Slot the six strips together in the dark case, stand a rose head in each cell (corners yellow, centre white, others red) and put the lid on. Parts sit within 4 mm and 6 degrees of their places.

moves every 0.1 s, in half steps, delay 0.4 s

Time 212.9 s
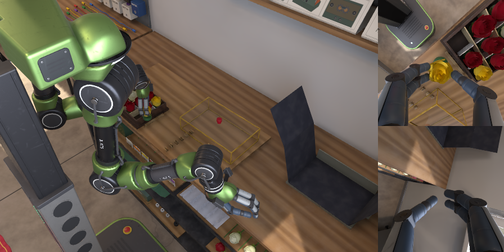C545 R538727389576562480560421484012t500485646i512514646m488514647e431716418 L443754538500600500505500600039t500528645i512471647m488473646e364717492

hold
hold
L498500500
L498500500
hold
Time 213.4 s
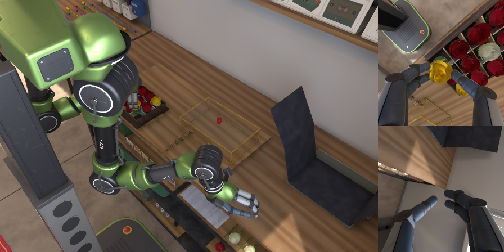C545 R538727389576562480560421484012t500485646i512514646m488514647e431716418 L432757549500600500504500600039t500528645i512471647m488473646e359716486

L500510500
L502526500
L502542498
L502552498
L500550498
L500542500
L498530500
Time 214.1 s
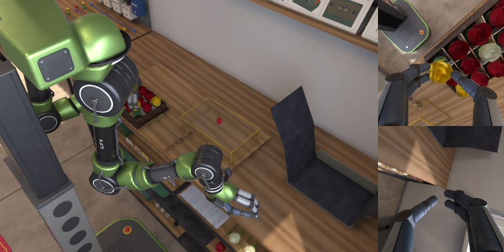C545 R538727388576562480560421484012t500485646i512514646m488514647e431716418 L432759549500600500504500600039t500528645i512471647m488473646e359716486

L498518500
L498510500
hold
hold
hold
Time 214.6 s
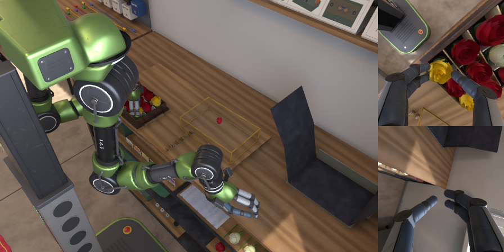C545 R538727389576562480560421484012t500485646i512514646m488514647e431716418 L432768549500600500504500600039t500528645i512471647m488473646e358716485

Lt500496499i500504499m500503499
Lt500499500i500500501m500501500
Lt500502500i500498500m500498500
Lt500503500i500497500m500497500
Lt500504500i500496500m500496500
Lt500508500i500493500m500492500
Lt500509500i500492500m500491500
Lt500508500
Li500496500
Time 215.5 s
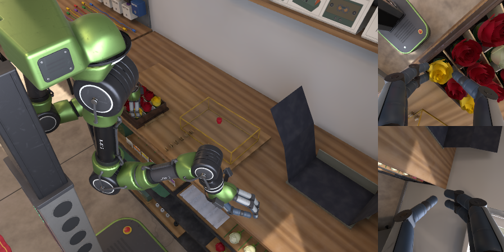C545 R538727388576562480560421484012t500485646i512514646m488514647e431716418 L432769549500600500504500600043t500530645i512469647m488471646e358716485

hold
L498496500
L498492500
L502478498
L509460497
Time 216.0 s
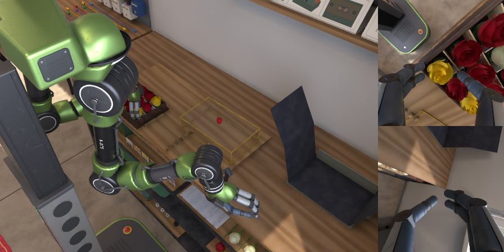C545 R538727388576562479560421484012t500485646i512514646m488514647e431716418 L432770549500600500504500600063t500541645i512461647m488461646e358716485

L530444490498502500500
L561436483
L599444474
L630458467498504502500
L650476460496504501500
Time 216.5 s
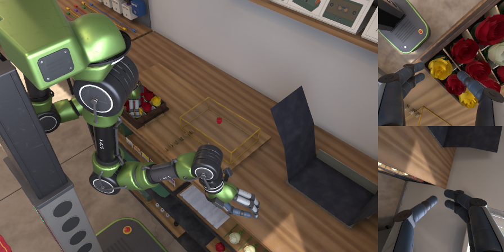C545 R538727388576562479560421484012t500485646i512514646m488514647e431716418 L433765549500600501504499600063t500541645i512460647m488461646e359716486

L658486457496506501500
L660490457496506499500
L658492457494508499500
L658492457
L658492457494506497500
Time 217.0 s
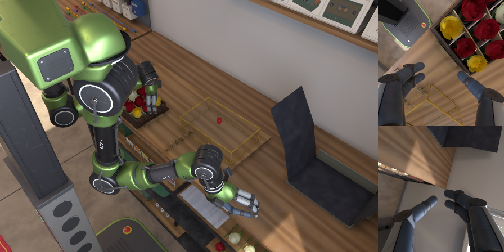C545 R538727389576562479560421484012t500485646i512514646m488514647e431716418 L457756542499600499507501600063t500541645i512460647m488461646e374717495

L658492457496506497500
L658490457496506497500
L650490460496506499500
L635492464
L610494470498504498500
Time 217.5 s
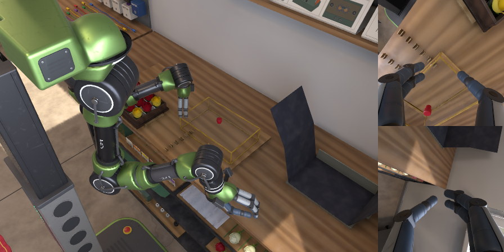C545 R538727388576562479560421484012t500485646i512514646m488514647e431716418 L491755533498600496511504599063t500541645i512460647m488461646e403713501

L580494478
L548494487
hold
L506498499
hold
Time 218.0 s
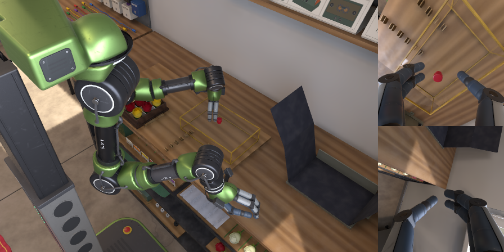C545 R538727388576562480560421484012t500485646i512514646m488514647e431716418 L520754525498600494515506599063t500541645i512460647m488461646e431698502

hold
hold
L496512499t500496501i500504500m500504501
L496524499498500500500t500488501i500512500m500512501
L494536499t500488500m500512500
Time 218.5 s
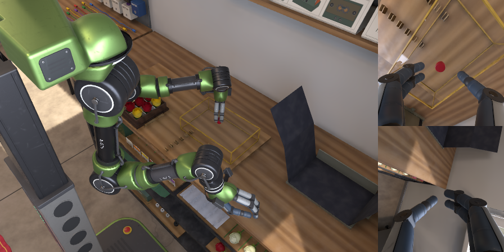C545 R538727388576562480560421484012t500485646i512514646m488514647e431716418 L525754524499600494515506599063t500541645i512460647m488461646e437693501

L496538501t500488500i500512500m500512500
L496532501t500487500i500513500m500513500
L498522502t500488500i500513500m500512500
L498510500t500487500i500513500m500513500
Lt500495499i500505499m500504499
Lt500487494i500511495m500511495
